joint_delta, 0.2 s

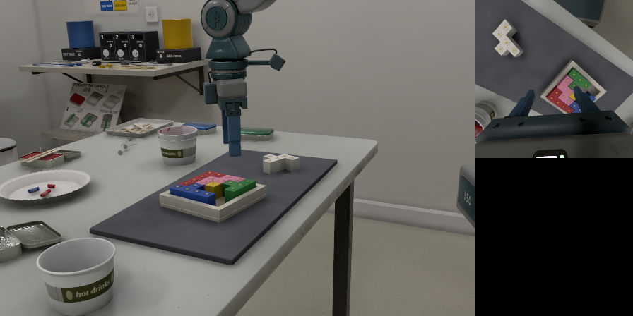R joints 0 34 -16 95 11 53 -34, 585 -109 102, 0 1 -100, -23 97 1, 78. Torso joints 404. Camera 491 782 344, 9 -95 -29, -100 -8 -3

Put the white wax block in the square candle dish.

R502488448534535489609500
